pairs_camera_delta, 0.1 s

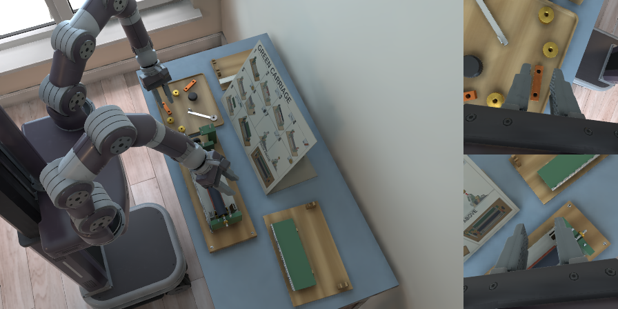R -1 90 1407, 60 49 63, -21 86 -46, 38. L -238 -189 1713, 28 79 55, -85 47 -24, 28. Base. Camera 1474, -2 -47 -88

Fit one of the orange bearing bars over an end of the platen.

R: position x=+0 y=+0 z=+0 | L: position x=+6 y=+18 z=+17 rotation rx=+0.4 ry=-0.3 rz=-0.5
